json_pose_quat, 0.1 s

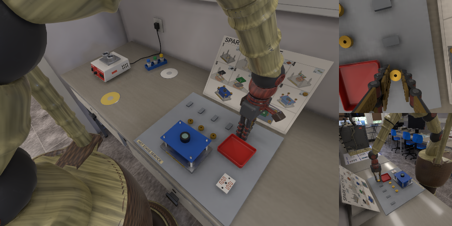R 473 451 41, 0 0 -100, 65 76 0, 23. Base. Camera 335 0 615, -25 64 -73, 96 25 -10
{"arm": {"position": [0.473, 0.451, 0.041], "rotation": [0.000, 0.346, 0.938, -0.002], "gripper": 0.023}, "base": [0.000, 0.000, 0.000]}

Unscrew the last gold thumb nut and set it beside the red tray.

{"arm": {"position": [0.472, 0.450, 0.033], "rotation": [0.002, 0.348, 0.937, -0.001], "gripper": 0.020}}
